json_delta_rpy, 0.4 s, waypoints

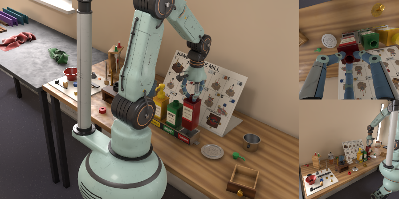R 347 -5 234, 0 0 -100, 66 75 0, 21, tips 0 -18 146, 17 10 146, -15 9 146. Base. Camera -759 -737 1036, 63 56 -53, 68 -74 3

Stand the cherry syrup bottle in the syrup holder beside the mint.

{"arm": {"position": {"x": -0.9, "y": 2.0, "z": -7.8}, "rotation": {"roll": 0.2, "pitch": 0.0, "yaw": -0.2}, "grip": 0.05, "thumb": {"thumb_x": 0.0, "thumb_y": 21.7, "thumb_z": -11.9}, "index": {"index_x": -26.7, "index_y": -15.3, "index_z": -17.9}, "middle": {"middle_x": 24.8, "middle_y": -14.9, "middle_z": -17.7}}, "base": {"forward": -0.6, "left": 0.0, "turn_left": 0.0}}
